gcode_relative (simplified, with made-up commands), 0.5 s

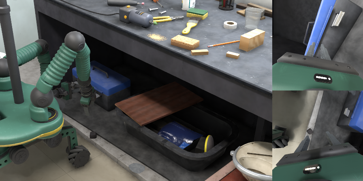R 400 -94 250, 28 27 -92, 77 52 38, 69. L 576 239 188, 100 1 -9, -9 -13 -99, 23. Base. Camera -702 -1706 1508, 58 64 -51, 74 -67 0

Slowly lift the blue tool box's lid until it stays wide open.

T1 G91 G1 X-0.5 Y-0.6 Z0.8
T2 G91 G1 X12.9 Y-1.1 Z-7.4 A6.4 B-4.2 C-0.9 S22.9
